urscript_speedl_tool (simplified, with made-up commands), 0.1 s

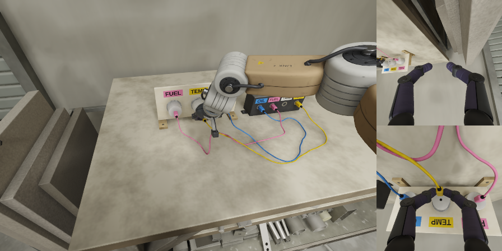R 62 412 528, -7 77 64, -99 0 -11, 9, tips 0 -12 145, 0 14 146. L -440 280 272, 12 65 75, -99 1 15, 29, tips 0 23 146, 0 -22 147. Base. Head -11 40. Camera 489, 0 65 76, 100 0 0

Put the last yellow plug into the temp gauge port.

right: speedl(in_tool([-0.029, 0.001, 0.013, 0.03, 0.00, 0.03]), a=5)
right: rq_move(255)
right: set_thumb([0.000, 0.000, 0.000])
right: set_index([0.000, 0.000, 0.000])
left: speedl(in_tool([0.000, 0.000, 0.000, 0.00, 0.00, 0.00]), a=5)
left: rq_move(196)
left: set_thumb([0.000, 0.000, 0.000])
left: set_index([0.000, 0.000, 0.000])
set_base([0.000, 0.000, 0.00])
set_head([0.00, 0.00])
